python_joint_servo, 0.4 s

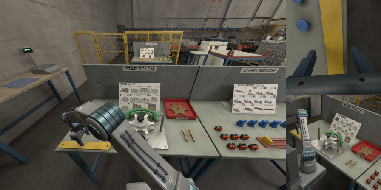R joints -55 46 1 75 0 60 151, 409 512 78, 0 0 -100, -100 9 0, 68. Torso joints 519. Base. Camera 12 145 688, 83 -6 -56, -7 -100 0
arm.servo_j([-0.966, 0.798, 0.010, 1.304, -0.007, 1.042, 2.633])
arm.gripper.move(0.068)
torso.move(0.519)
base.move(0.000, 0.000, 0.000)

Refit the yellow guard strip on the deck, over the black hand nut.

arm.servo_j([-0.991, 0.952, 0.001, 1.203, 0.004, 0.981, 2.661])
